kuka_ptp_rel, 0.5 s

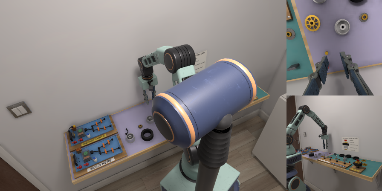R joints 29 29 12 99 -7 53 2, 498 -173 99, -1 0 -100, 29 96 0, 34. Torso joints 353. Base. Camera -187 396 1005, 57 -43 -70, -68 -72 -11

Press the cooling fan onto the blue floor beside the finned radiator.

PTP_REL {A1 12.12, A2 6.96, A3 -0.40, A4 -9.74, A5 -0.70, A6 2.93, A7 -13.68}
